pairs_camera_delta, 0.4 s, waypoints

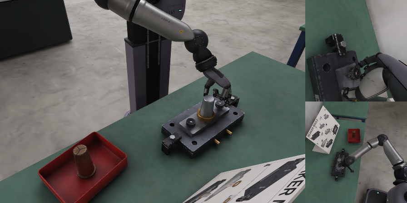R 203 -3 713, -11 87 49, 91 29 -31, 31, tips 13 13 105, 13 76 105, 6 37 62, -8 33 55. Base. Camera 515, 1 -77 -64

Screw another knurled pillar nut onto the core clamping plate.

position x=+8 y=+4 z=-4 rotation rx=+5.9 ry=-12.5 rz=-11.9 grip=-23 thumb thumb_x=+1 thumb_y=+15 thumb_z=-3 index index_x=+1 index_y=-18 index_z=-1 middle middle_x=+0 middle_y=+0 middle_z=-3 ring ring_x=+0 ring_y=+0 ring_z=-2 | base forward=+0 left=+0 turn_left=+0.0
